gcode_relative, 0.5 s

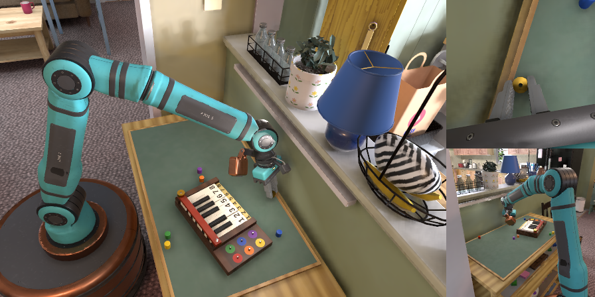R 797 207 30, 32 -12 -94, -35 -94 1, 22. Camera 805 -502 863, -19 70 -68, 95 31 5

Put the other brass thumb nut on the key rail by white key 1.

G91 G1 X-19.2 Y-41.8 Z34.0 A0.0 B0.0 C0.0 S15.9
